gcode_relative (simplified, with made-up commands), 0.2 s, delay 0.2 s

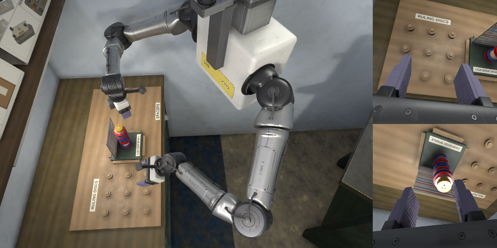R 438 -171 1154, 0 0 -100, 2 100 0, 55. L 500 106 1087, 67 -37 -64, -49 -87 0, 66. Base. Camera 528 494 2068, -27 -43 -86, -85 53 -1

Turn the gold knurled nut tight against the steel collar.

T1 G91 G1 X-0.4 Y-0.1 Z0.3
